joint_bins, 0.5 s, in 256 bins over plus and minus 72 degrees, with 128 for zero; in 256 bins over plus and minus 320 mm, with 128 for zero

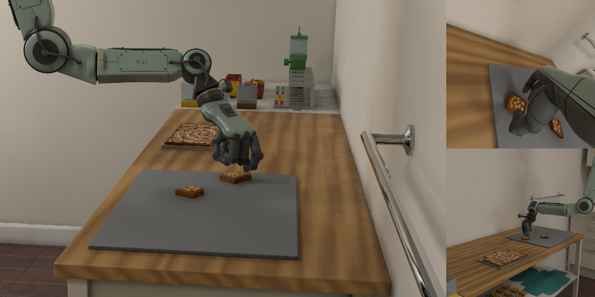R joints 2 8 81 -31 -68 59, 601 -104 36, -1 0 -100, 58 -82 -1, 30, tips 22 23 129, 22 90 130, 8 53 90, -13 48 80. Torso joints 809. Base. Camera 331 -1643 513, 15 95 -26, 99 -15 1

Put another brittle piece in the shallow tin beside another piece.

128 128 124 126 132 132 65 128 128 128 128 128 128 128 128 128 128 128 128 128 128 128 128
